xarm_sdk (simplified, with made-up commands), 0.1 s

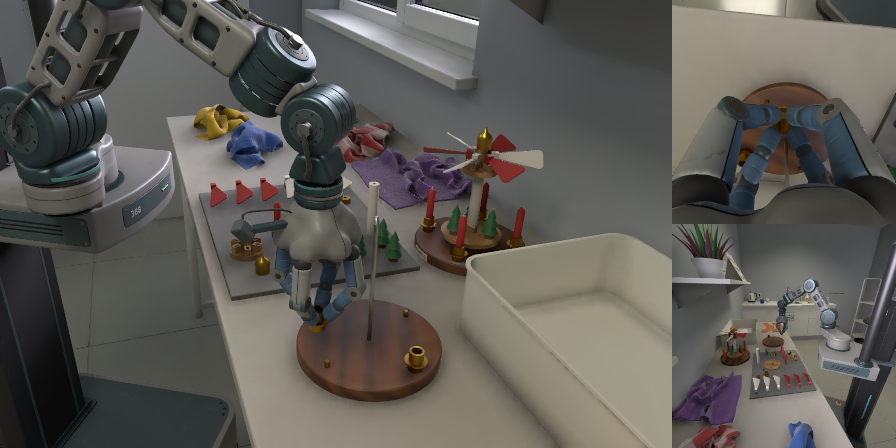R 544 -217 106, 0 1 -100, 18 98 1, 15, tips 0 -18 157, 16 0 157, 0 16 157, -19 0 157. Base. Camera 683 -854 563, -16 88 -45, 98 19 3
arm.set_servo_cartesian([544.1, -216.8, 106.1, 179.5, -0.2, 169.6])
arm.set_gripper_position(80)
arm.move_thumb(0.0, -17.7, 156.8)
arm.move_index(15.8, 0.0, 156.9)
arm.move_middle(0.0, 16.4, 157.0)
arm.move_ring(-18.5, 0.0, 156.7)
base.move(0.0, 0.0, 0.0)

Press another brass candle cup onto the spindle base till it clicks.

arm.set_servo_cartesian([562.1, -236.0, 88.0, 179.7, 0.4, 169.6])
arm.set_gripper_position(1)
arm.move_thumb(0.0, -8.6, 152.4)
arm.move_index(0.8, 0.0, 148.7)
arm.move_middle(0.0, 0.2, 148.6)
arm.move_ring(-3.3, 0.0, 148.6)
